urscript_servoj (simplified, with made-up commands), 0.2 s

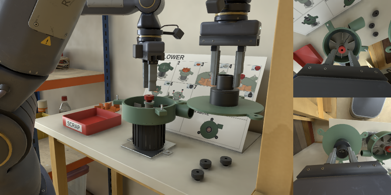R joints 26 18 26 81 -28 83 -9, 469 -340 227, 0 0 -100, -20 98 0, 35. L joints -24 56 36 62 -41 89 -150, 472 -113 188, -1 0 -100, -49 -87 0, 42. Torso joints 452. Base. Camera -8 -564 304, 70 68 -23, 69 -72 0
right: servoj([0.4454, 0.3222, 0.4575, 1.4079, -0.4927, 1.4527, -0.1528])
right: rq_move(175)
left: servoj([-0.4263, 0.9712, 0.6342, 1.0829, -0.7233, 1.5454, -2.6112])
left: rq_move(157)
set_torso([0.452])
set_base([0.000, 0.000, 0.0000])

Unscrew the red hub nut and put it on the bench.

right: servoj([0.4445, 0.3200, 0.4583, 1.4072, -0.4918, 1.4556, -0.1526])
right: rq_move(197)
left: servoj([-0.4220, 0.9709, 0.6324, 1.0967, -0.7254, 1.5280, -2.6069])
set_base([0.000, 0.000, -0.0001])
